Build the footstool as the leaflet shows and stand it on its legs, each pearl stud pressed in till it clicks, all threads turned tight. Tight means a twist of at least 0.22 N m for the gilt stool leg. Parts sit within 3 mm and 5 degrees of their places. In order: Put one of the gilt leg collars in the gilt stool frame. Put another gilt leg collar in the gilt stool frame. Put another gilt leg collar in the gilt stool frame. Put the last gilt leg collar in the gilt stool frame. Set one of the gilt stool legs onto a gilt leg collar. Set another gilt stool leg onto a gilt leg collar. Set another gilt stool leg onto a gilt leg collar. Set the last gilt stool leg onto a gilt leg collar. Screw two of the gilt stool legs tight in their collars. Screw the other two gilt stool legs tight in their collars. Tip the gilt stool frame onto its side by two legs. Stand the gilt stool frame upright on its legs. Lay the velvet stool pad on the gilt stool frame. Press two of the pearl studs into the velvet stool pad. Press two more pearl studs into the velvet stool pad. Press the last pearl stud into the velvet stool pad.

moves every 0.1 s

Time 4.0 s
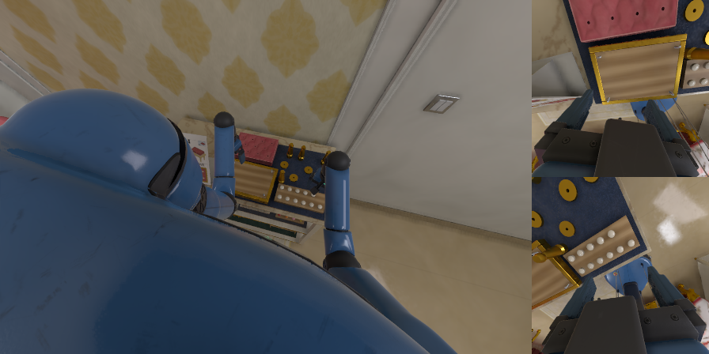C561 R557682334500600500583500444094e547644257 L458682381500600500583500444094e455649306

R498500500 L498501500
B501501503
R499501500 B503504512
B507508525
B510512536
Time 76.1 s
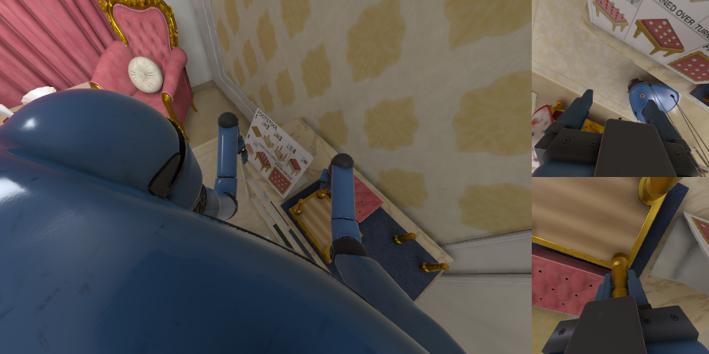C561 R572698345502600501409501541028e559639265 L464683381500600500583500444094e463650305

R501504501501500500500
R501504501501500499500
R500505500
R500505499
R500506499500500500500
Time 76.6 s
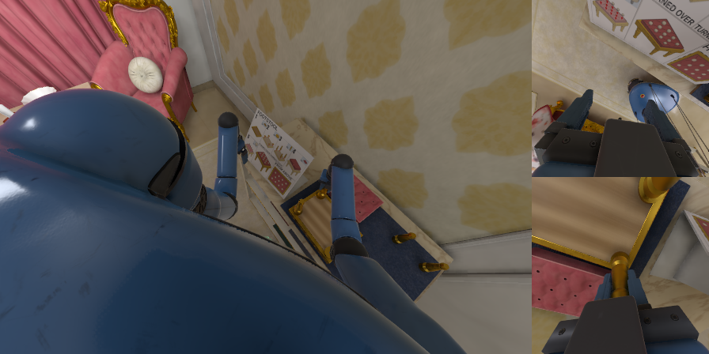C561 R572699346501600503409500541028e559639265 L464682381500600500583500444094e463650305

hold
R500506499500500501500
hold
R500506499499500501500
hold
R500501500500500500500
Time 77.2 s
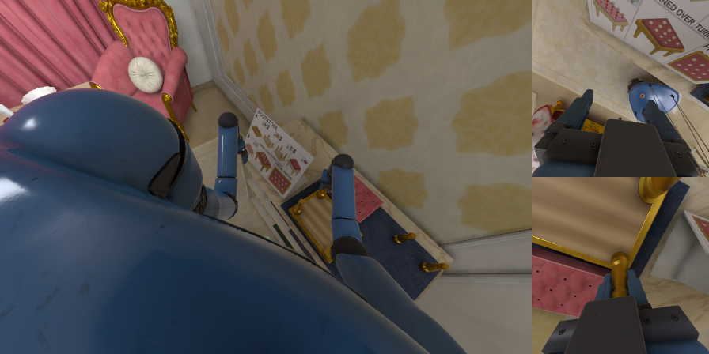C561 R572699346501600502409500541028e560639265 L464683381500600500583500444094e463650305

hold
hold
hold
hold
R501503501500523500500
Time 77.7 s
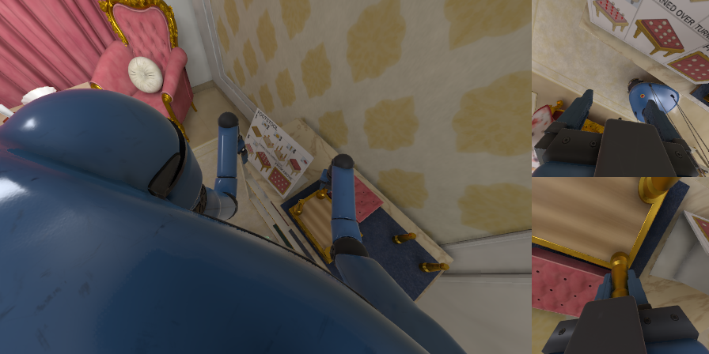C561 R572698345501600502411500545028e559639265 L464683381500600500583500444094e463649305

R501503501500547500500
R501504501500556500500
R501504501500558500500
R501504501500560499500
R501504501500560499500
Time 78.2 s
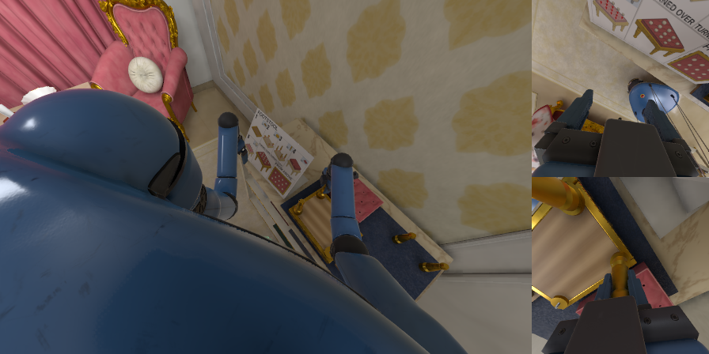C561 R572699346502600500498500600028e559638267 L464683381500600500583500444094e463650305

R501504501500559500500
R501504501500560500500
R501504500500560500500
R501504500500559500500
R501504500500559500500
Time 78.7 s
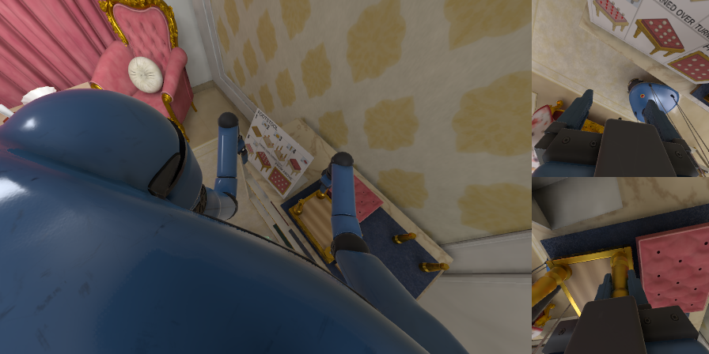C561 R572699345501600498589500546028e560637268 L464683381500600500583500444094e463650305

R501504500500560500500
R500504501500560500500
R500504501500560500500
R500504501500560500500
R500504501500560500500
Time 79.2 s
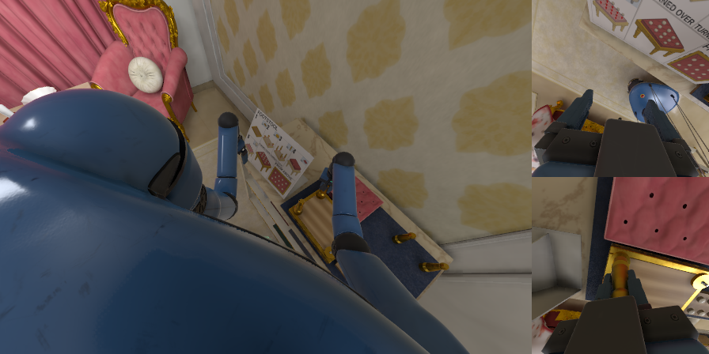C561 R572699346498600498580500439028e560637268 L464682381500600500583500444094e463650305

R500504501500559500500
R500504501500559500500
R500504501500560500500
R500504501500560500500
R500504501500559500500
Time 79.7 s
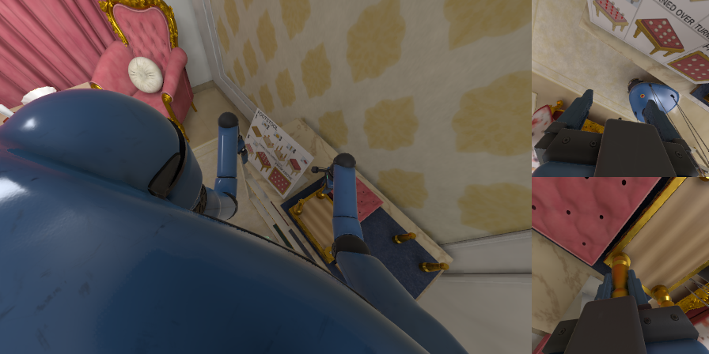C561 R572699346498600501491500400028e560638267 L464682381500600500583500444094e463650305

R500504501500559500500
R500504501500560500500
R500504502500560500500
R501504502500559500500
R501504502500555500518
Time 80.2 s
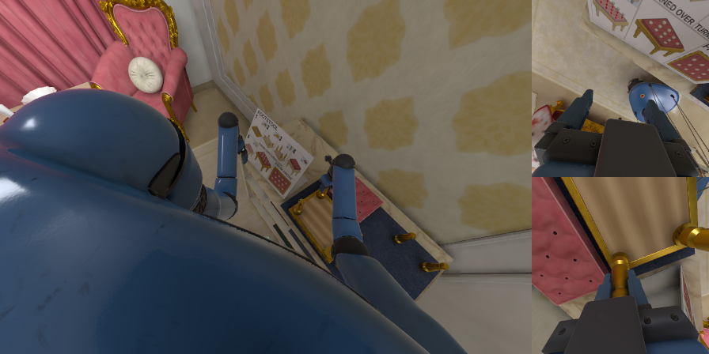C561 R572699346499600502403500475028e560639266 L464682381500600500583500444094e463650305

R501504502500535500500
R501504502500513500500
hold
hold
hold
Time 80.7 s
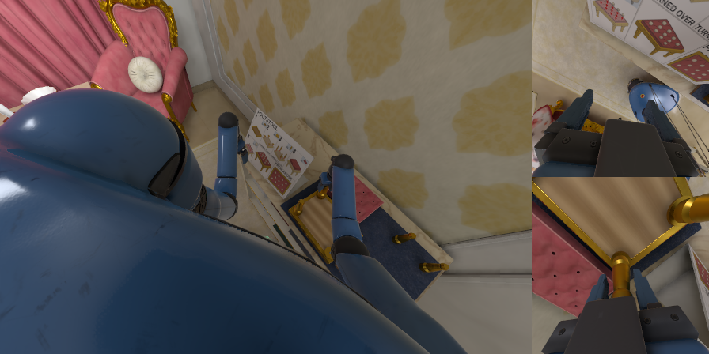C561 R572700346500600502400500495046e559639265 L463683381500600500583500444094e463649304

hold
R499500499
hold
hold
hold
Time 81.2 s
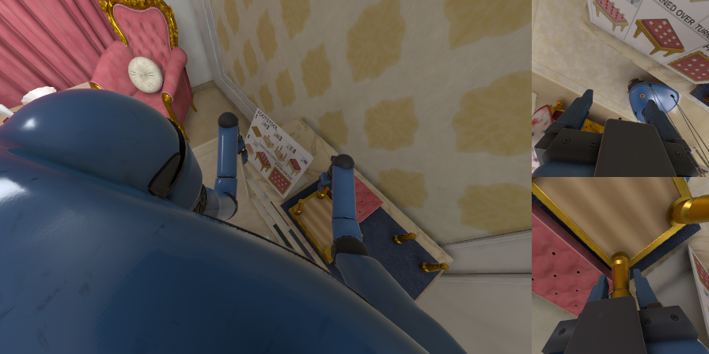C561 R572699346500600502400500495046e560639266 L464683381500600500583500444094e463650305

R501486500502500499500
R501468498504499499504
R503454491506495499500
R507448482508489497500
R512454468508481495500
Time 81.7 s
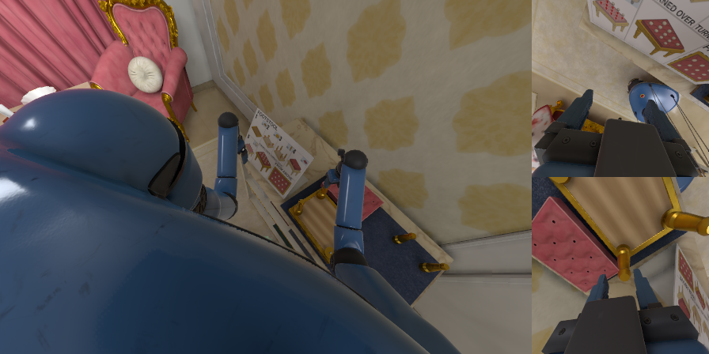C561 R575678340503599514402505483050e559643258 L464683381500600500583500444094e463649305

R516465455506473494500
R520482446504470492500
R522497441501469491500
R525508440498469491500
R528514442496470492500
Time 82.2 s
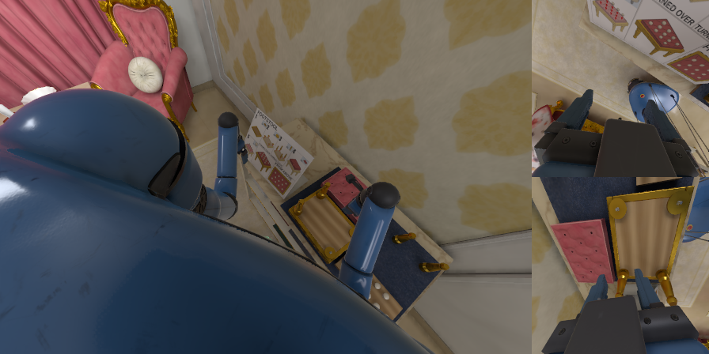C561 R587672311507597521427520434050e558652234 L463683381500600500583500444094e463649305

R534517446493470493500
R541518451491470493500
R550518461491470494500
R556518471491469496500
R560518482490469499500
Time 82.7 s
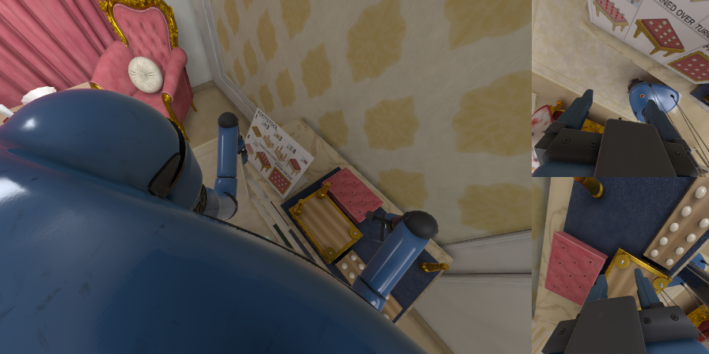C561 R612681289507599511478513403050e559653225 L464683381500600500583500444094e463649305

R563517490490469501500
R564515497491469503500
R563514502492469504500
R562514504495470502500
R559513504499471500500
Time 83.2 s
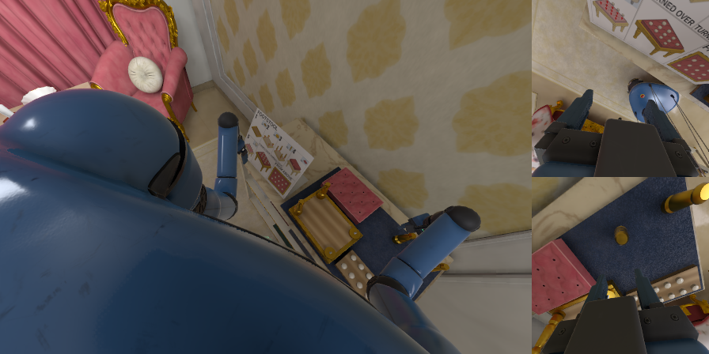C561 R646689289499600500534500406050e582645240 L463683381500600500583500444094e463649304

R547511503500478499500
R533510502500486499500
R518510501500493499500
R507510501
R501507500
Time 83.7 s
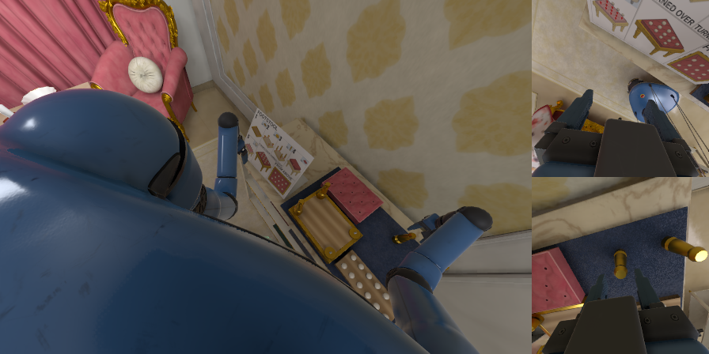C561 R658694290499600500551500414050e593639245 L463683381500600500583500444094e463649305

R500503500
hold
hold
hold
R501515500
R501528500
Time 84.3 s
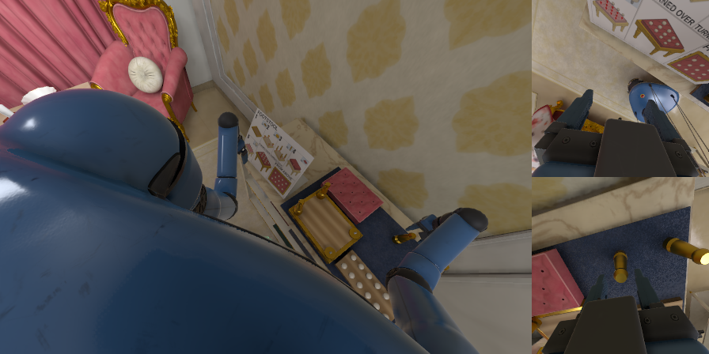C561 R658698290500600500551500414050e593639245 L464683381500600500583500444094e463649305

R501534500
R501533500
R500525500
R500516500
R500508500501500499500
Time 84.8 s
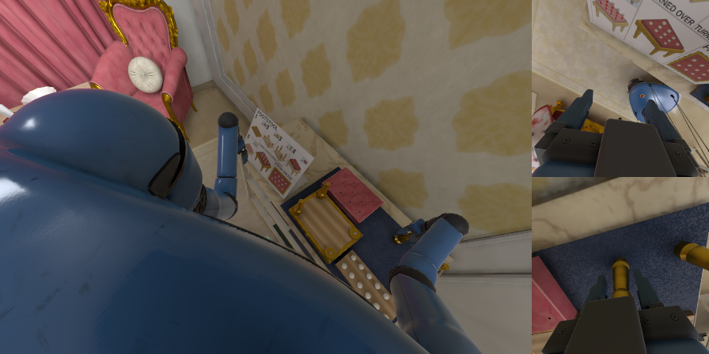C561 R658711290500600500551500414050e594638246 L463683381500600500583500444094e463650305

hold
hold
R500501500500500500460
R500501500500500500460
R500501500500500500460
hold
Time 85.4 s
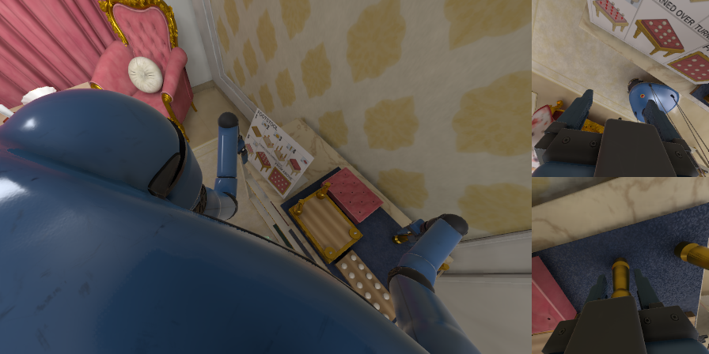C561 R658711290500600500551500414042e594638245 L463683381500600500583500444094e463649305

hold
R500501500500500500466
hold
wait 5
R494488499500494500500
R486476497500485500500
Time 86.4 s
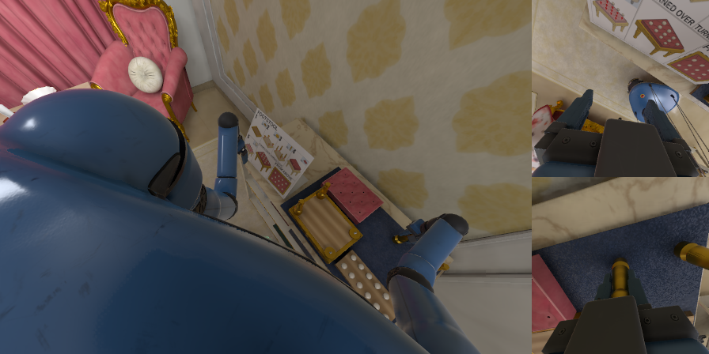C561 R657709290500600500554500416028e592639244 L463683381500600500583500444094e463649305

R474478495500469500500
R463484493500454500500
R457490492499447501500
R455494492499446501500
R455496492500446501500
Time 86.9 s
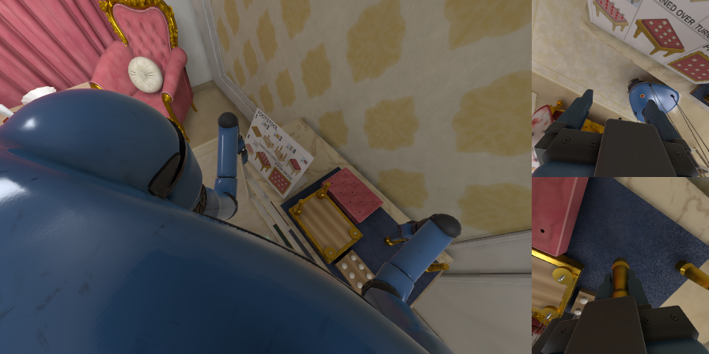C561 R638700287500600500598500482028e576648236 L464683381500600500583500444094e463650305

R456496492500446500500
R456496492500446500500
R456496492500447501500
R456496492500447501500
R456496492500447500500
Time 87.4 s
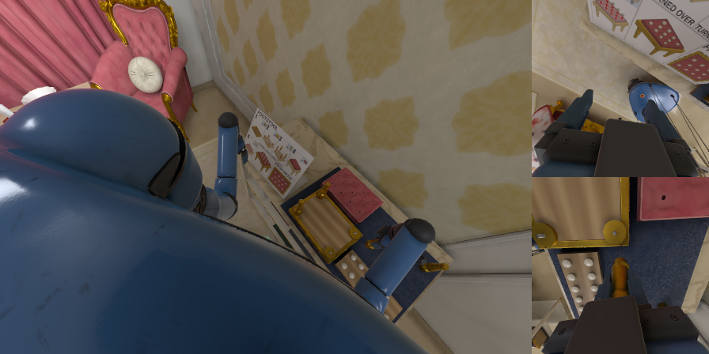C561 R614697282500600501567500574028e560653224 L463683381500600500583500444094e463649305

R456496492500447500500
R456496492500447500500
R456496492500446501500
R456496492500446501500
R457496493500447500500
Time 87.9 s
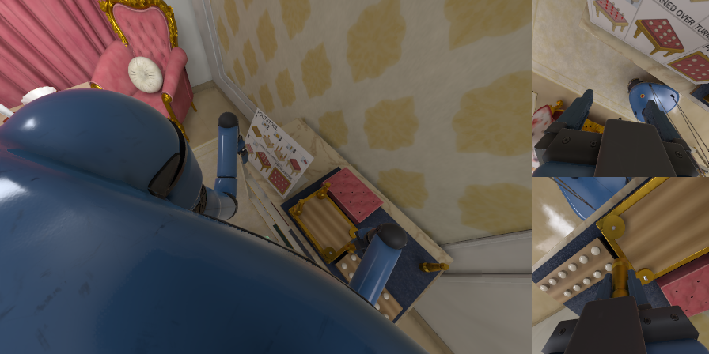C561 R589694278500600500471500596028e549654211 L463683381500600500583500444094e463650305

R458496493500449500500
R464497493500461501500
R473500495500475501500
R484505497500487501500
R493508499
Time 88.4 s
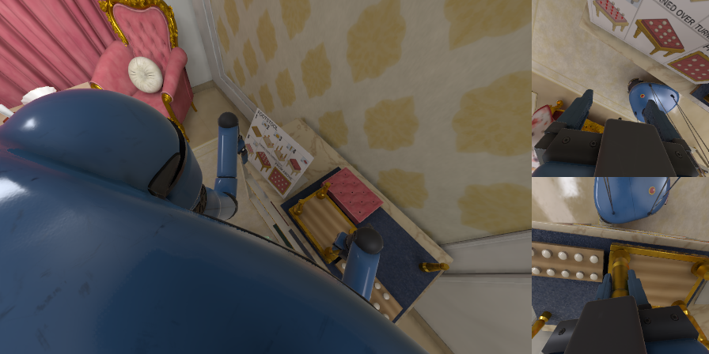C561 R573693275500600500420500560028e546653201 L464683381500600500583500444094e463650305

R498506500
hold
hold
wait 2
R500503500
R500505500
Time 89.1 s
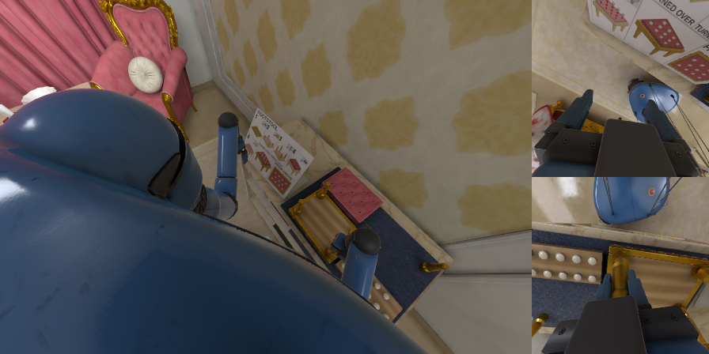C561 R572695275500600501420499560028e546652200 L464683381500600500583500444094e463650305

R500506500
R500506499
R500507499
R500501500
hold
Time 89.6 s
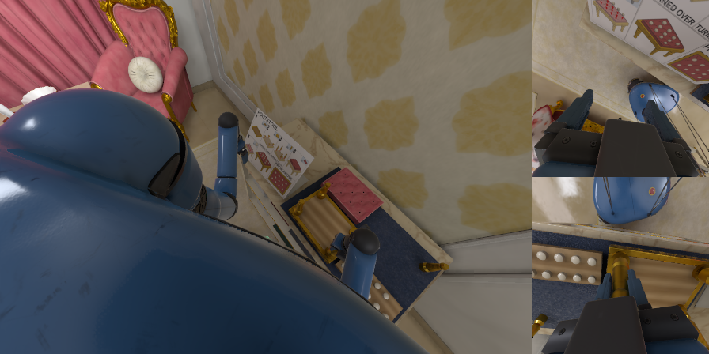C561 R572696275500600501420500560028e546652200 L464683381500600500583500444094e463650305

hold
hold
hold
hold
hold
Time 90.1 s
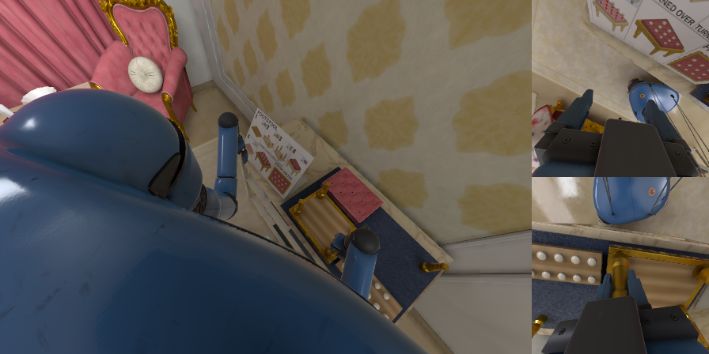C561 R572696275500600500420499560028e546652200 L464683381500600500583500444094e463649305

R500502499
R500504500
hold
R500505500
R500504499
R500504500
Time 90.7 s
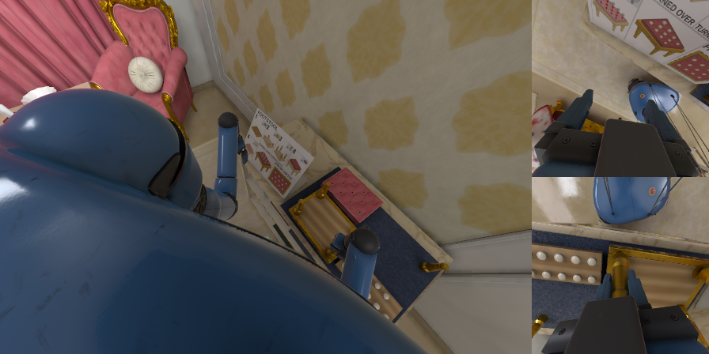C561 R572696275500600501420500560028e546652200 L464683381500600500583500444094e463650305

R501504500499500500500
R500504499
R499504499
R499504500
R500504500
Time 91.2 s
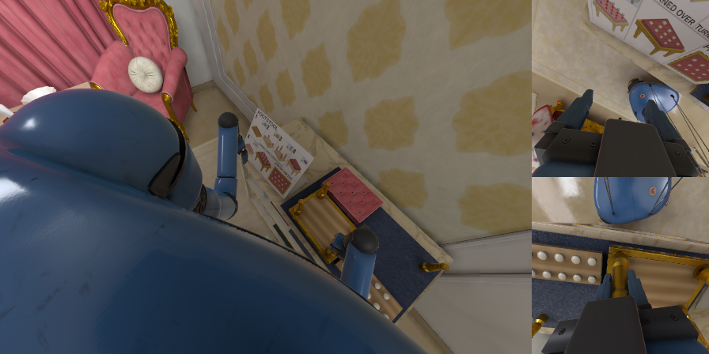C561 R572696275501600500420500560028e546652200 L464683381500600500583500444094e463650305

R501504500
R502504500
hold
R501504499
R502504498
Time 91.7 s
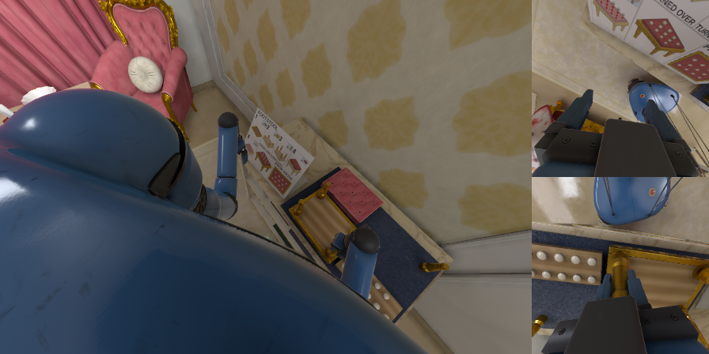C561 R572696275500600500420500560028e547653201 L464683381500600500583500444094e463650305

hold
R501504497
R500504497
R499504497
R500502499
